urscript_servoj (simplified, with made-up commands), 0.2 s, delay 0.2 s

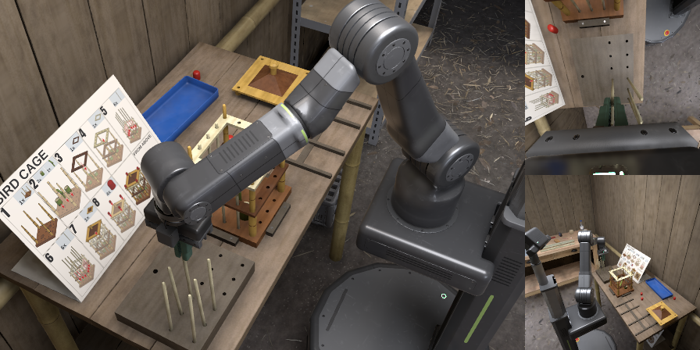R joints -58 41 69 0 70 -32, 418 442 175, 0 0 -100, -100 0 0, 6. Torso joints 466. Base. Camera 10 929 1081, 30 -60 -75, -89 -45 0
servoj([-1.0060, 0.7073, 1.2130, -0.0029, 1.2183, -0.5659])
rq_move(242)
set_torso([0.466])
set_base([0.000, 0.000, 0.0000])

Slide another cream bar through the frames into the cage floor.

servoj([-1.0067, 0.6895, 1.1904, -0.0029, 1.2586, -0.5653])
rq_move(255)
set_base([0.000, 0.000, -0.0002])
